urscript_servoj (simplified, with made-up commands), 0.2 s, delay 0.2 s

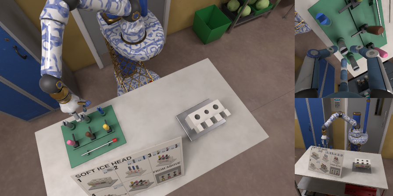R joints 89 50 42 83 -30 52 25, 349 -486 113, 17 -3 -99, 36 -93 9, 38, tips 0 -27 146, 23 14 147, -24 14 147. Torso joints 577. Base. Camera 747 -327 886, -34 20 -92, 54 84 -2
servoj([1.5470, 0.8706, 0.7292, 1.4504, -0.5176, 0.9136, 0.4441])
rq_move(187)
set_thumb([0.000, -0.027, 0.146])
set_index([0.023, 0.014, 0.147])
set_middle([-0.024, 0.014, 0.147])
set_torso([0.577])
set_base([0.000, 0.000, 0.0000])

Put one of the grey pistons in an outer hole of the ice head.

servoj([1.5312, 0.8914, 0.7107, 1.4590, -0.5276, 0.8807, 0.4540])
set_index([0.023, 0.014, 0.146])
set_middle([-0.023, 0.014, 0.146])
set_base([0.000, 0.000, 0.0001])
